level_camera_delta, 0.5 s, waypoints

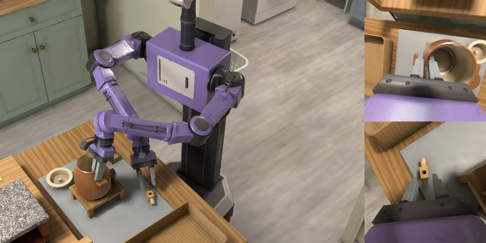R -104 1431 1240, 18 85 -50, -94 0 -33, 37. L -278 1299 1159, -20 90 -39, -62 19 76, 14. Base. Camera 1498, 2 66 75, 100 -2 0

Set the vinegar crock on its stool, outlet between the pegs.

R501499501500500500500 L500503502500500500516 B500500500
